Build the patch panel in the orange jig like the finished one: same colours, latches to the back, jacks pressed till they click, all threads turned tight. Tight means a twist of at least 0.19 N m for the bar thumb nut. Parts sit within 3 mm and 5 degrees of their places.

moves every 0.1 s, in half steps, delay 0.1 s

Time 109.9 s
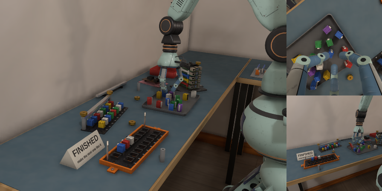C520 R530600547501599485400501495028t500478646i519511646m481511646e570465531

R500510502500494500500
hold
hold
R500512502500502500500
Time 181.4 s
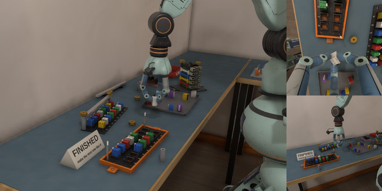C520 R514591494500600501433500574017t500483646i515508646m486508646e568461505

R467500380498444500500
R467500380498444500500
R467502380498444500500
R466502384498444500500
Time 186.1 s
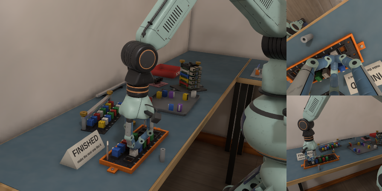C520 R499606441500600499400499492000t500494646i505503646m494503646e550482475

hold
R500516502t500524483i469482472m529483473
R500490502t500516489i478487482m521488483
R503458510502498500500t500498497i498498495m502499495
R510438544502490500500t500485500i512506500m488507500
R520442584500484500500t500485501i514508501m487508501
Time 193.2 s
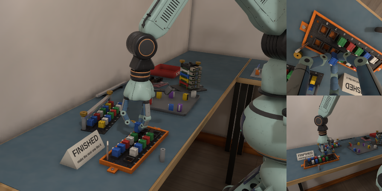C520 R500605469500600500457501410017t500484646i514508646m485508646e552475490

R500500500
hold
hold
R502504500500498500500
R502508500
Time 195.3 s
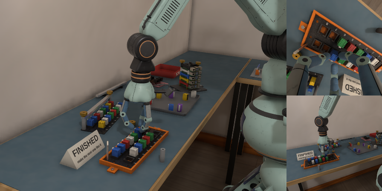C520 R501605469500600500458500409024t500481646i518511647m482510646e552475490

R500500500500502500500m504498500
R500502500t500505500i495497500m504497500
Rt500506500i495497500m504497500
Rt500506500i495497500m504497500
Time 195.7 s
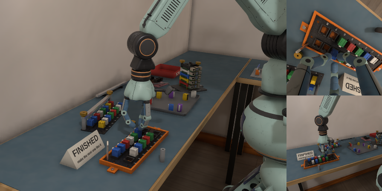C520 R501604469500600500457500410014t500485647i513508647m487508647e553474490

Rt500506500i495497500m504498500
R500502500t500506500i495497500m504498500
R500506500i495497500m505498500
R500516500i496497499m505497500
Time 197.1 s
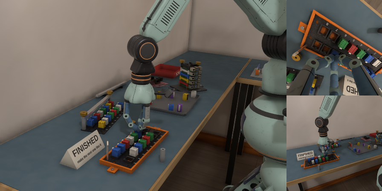C520 R501606470500600500457500410000t500493647i505503646m493504646e551476490

R507440537t500486499i513507500m489507500
R517440575t500486500i513507501m489507501
R524464602
R526488615
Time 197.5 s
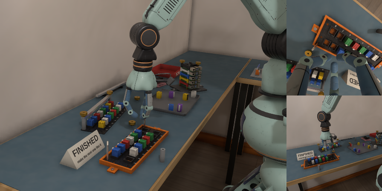C520 R502597477500600500457500410019t500482646i514508646m485508646e558469495

R525500621
R525500621
R527500623502498500500
R527500621
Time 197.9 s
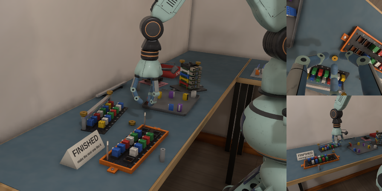C520 R508595503500600499457499410027t500478646i519511647m482511646e563465507

R525500621
R525500621
R527500621
R525500621
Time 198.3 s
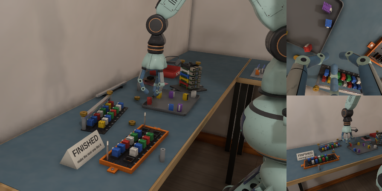C520 R514595529500600499458499409027t500478646i519511647m482511646e566464518

R525500619
R524502615
R522514602
R518526583
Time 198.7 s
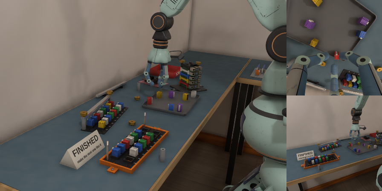C520 R519595555500600499458499409027t500478646i519511647m482511646e568465529

R510534554
R506538529
R503524510
hold
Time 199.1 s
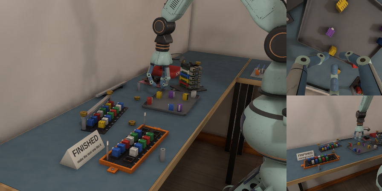C520 R522602568500600499458499409027t500478646i519511647m482511646e566471537

hold
hold
R498514500
R500526502
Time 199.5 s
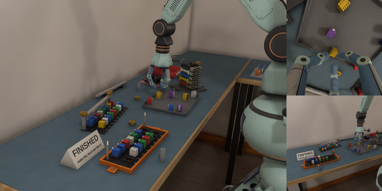C520 R522603568500600500457500409027t500478646i519511647m482511646e566471538

R500530502500498500500
R500530500
R500524500
R500516500t500504500i495498500m504498500
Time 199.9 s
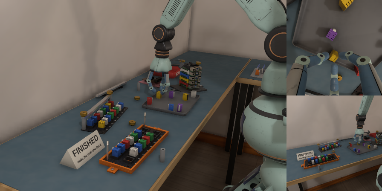C520 R522609568500600500458500409027t500478646i519511647m482511646e563475540

hold
Rt500504500i495497500m504498500
Rt500504500i495497500m504497500
Rt500504501i500500499m500500499
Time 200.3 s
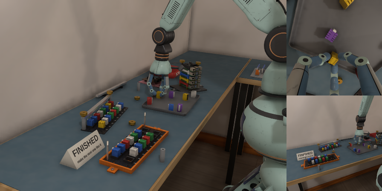C520 R522611568500600500458500409021t500481646i515509647m484509647e562476541

Rt500501499i496498498m503498498
Rt500504497i492495495m508496496
Rt500506496i488493494m512494495
R500496500t500507497i489494495m511495495
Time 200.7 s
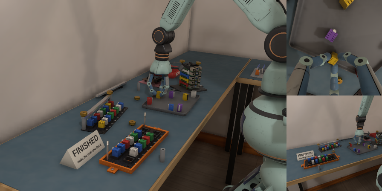C520 R522611568500600500458500409019t500482646i514508647m484509646e562476540

R500476500i490495495
R500452498
R498430486
R494420469
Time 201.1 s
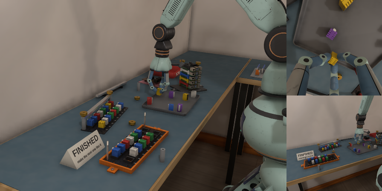C520 R522606568500600500458500409017t500483646i514508646m485508646e564473539

R487436435
R480462402
R476482383
R475494379
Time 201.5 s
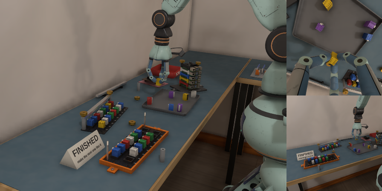C520 R520592555500600500458500409017t500483646i514508646m485508646e570464528

R477500381498502500500
R475502381
R477502379
R477502379
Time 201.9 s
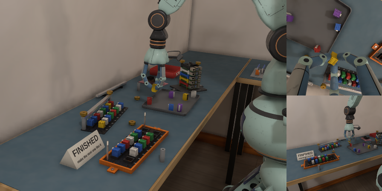C520 R514591529500600501457501409017t500483646i514508646m485508646e569462518

R475500379
R475500381
R477500381
R477500381
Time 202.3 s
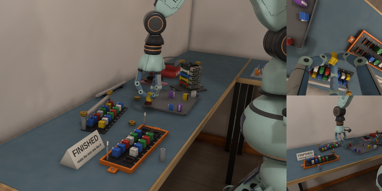C520 R509592504500600501457501409017t500483646i514508646m485508646e565462507

R477502381
R479510394498500498500
R486538431
R494566475
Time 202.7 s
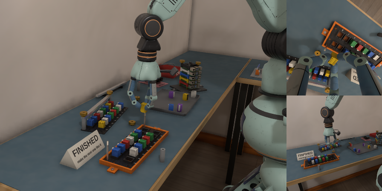C520 R504592479501600501457501410017t500483646i514508646m485508646e561466496

R499568496
R500552502
R502528502500500502500
hold
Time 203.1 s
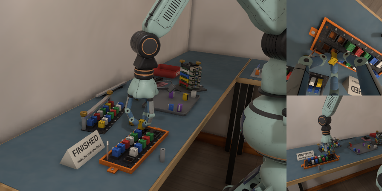C520 R503605475501600500457501410017t500483646i514508646m485508646e553474493

R500500500
hold
hold
R498502498500498500500
R498506498500496500500
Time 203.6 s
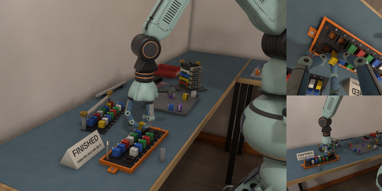C520 R504606475500600500457501410017t500483646i514508646m485508646e552474493

R500512498
R500514500
R500514500
R500512500
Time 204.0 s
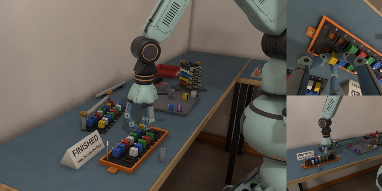C520 R503609475500600500459501409017t500483646i514508646m485508646e551475492

hold
hold
hold
R500504500t500503498i495498498m505497498
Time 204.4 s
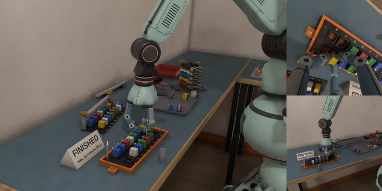C520 R503609475500600501459501409017t500483646i514508646m486508646e551476492

R500502500t500499500i499500500m501500500
Rt500498500i502501500m498501500
R500498500t500497500i502501500m498502500
R500484500
R500468500t500499500
R502470502500502500500m499500500
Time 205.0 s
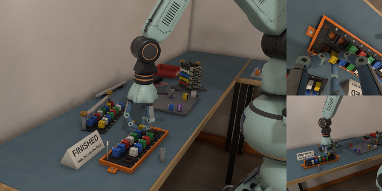C520 R503607475500600500459501409023t500480646i517509647m483510646e552475492

R501484504500504500500t500503501i496498500m503497500
R499496504500504500500
Rt500504500i495498500m504498500
R500502500t500505500i495498500m504498500
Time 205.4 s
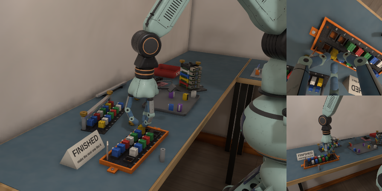C520 R503604475500600500457500410018t500482647i514508647m485508646e554473493

Rt500505500i495497500m504498500
Rt500504500i495497500m504498500
Rt500505500i495497500m504498500
R500502500t500505500i495497500m504498500
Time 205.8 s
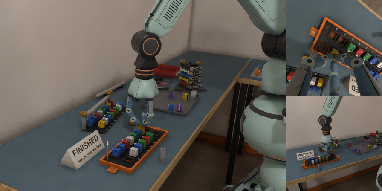C520 R503604475500600500457500410007t500488646i508505647m490506646e554473493

R500506500t500505500m504498500
R500516500t500505500m504497500
R500524500t500503500m503498500
R500528500t500504498i493496497m505497497
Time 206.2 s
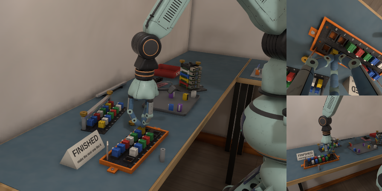C520 R503605475500600500457500410000t500492648i506503647m492504647e553473493

R500526500t500509495i488493493m511494494
Rt500519488i476487483m522488484
R500524502t500528481i467482472m531483473
Rt500528481i467482471m531483473
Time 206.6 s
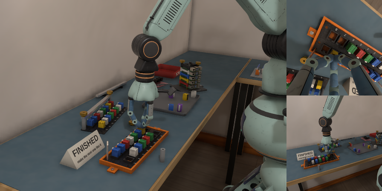C520 R504607475500600500457500410000t500492647i504501646m494502646e552474493

hold
R498518500t500525483i471484475m528486476
R498492500t500522486i474486480m524488481
R499462504500504500500t500520488i476487482m523489483
R501440518498522500500t500512492i484492488m515494489
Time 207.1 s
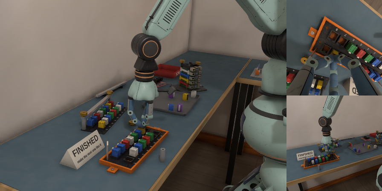C520 R503605475500600501457501410000t500492647i504502646m494501646e553474493

R506440541498542498500t500497498i501502497m499502498
R507464566501564496500t500487500i513508500m488509501
R506490582503578494500t500487500i514509501m488509501
R507500588503584494500t500490501
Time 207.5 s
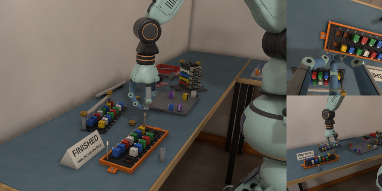C520 R505595486502600500427501432010t500485646i510505645m489506645e559467498

R507500590503584494500
R507500590505582495500
R507500590507584495500
R507500590507584495500
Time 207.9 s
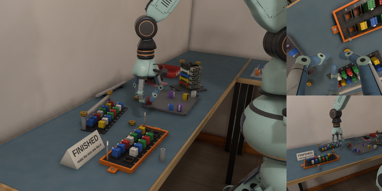C520 R506595505506600500401506488027t500478647i519511647m481511646e560467507

R509500590507584497500
R509502588508582497500
R509500588511584495500
R508500588511582495500
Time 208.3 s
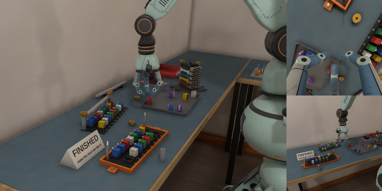C520 R508595525509600501414508550028t500478647i519511647m481511646e560468515

R507502590511584495500
R508514584510582497500
R508526574510576497500
R504536553510564497500
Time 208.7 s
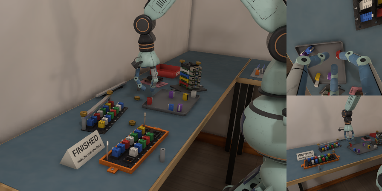C520 R510597544513599501459504591028t500478647i519511647m481511646e559470524

R502538529508546497500
R500526512504524499500
hold
hold
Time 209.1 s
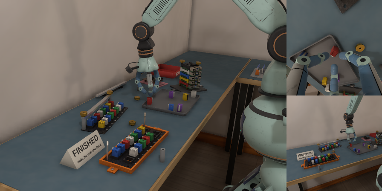C520 R511603550515599502487500599028t500478647i519511647m481511646e555476528

hold
hold
R500512500500502500500
R502524500500504500500
